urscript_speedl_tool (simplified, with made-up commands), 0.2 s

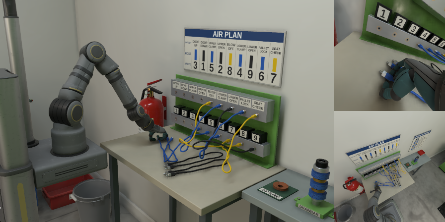R -43 579 1462, -4 94 34, 99 -1 15, 12, tips 15 23 90, 14 57 91, 5 37 62. Base. Camera 1426, 0 28 96, 100 0 0

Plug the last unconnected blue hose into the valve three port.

speedl(in_tool([0.000, 0.000, 0.000, 0.00, 0.00, 0.00]), a=5)
rq_move(205)
set_thumb([0.000, 0.000, 0.000])
set_index([0.000, 0.000, 0.000])
set_middle([0.000, 0.000, 0.000])
set_base([0.000, 0.000, 0.00])
